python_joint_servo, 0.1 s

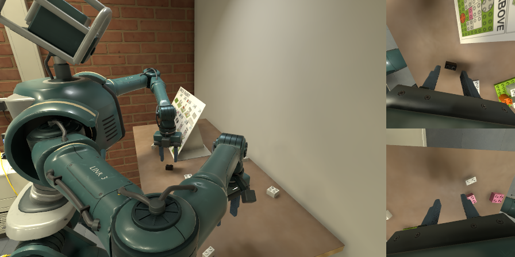R joints 91 65 -97 116 -92 85 -55, 404 -281 851, 0 0 -100, -96 -27 0, 48. L joints 97 36 -111 127 -96 73 -24, 327 112 816, 0 1 -100, 91 -41 0, 48. Torso joints 314. Base. Camera 191 -659 1287, 28 88 -39, 95 -30 0
right.servo_j([1.584, 1.127, -1.687, 2.018, -1.611, 1.477, -0.956])
right.gripper.move(0.048)
left.servo_j([1.694, 0.634, -1.943, 2.214, -1.668, 1.278, -0.420])
left.gripper.move(0.048)
torso.move(0.314)
base.move(0.000, 0.000, 0.000)

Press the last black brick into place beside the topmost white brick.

left.servo_j([1.685, 0.633, -1.949, 2.212, -1.681, 1.273, -0.416])
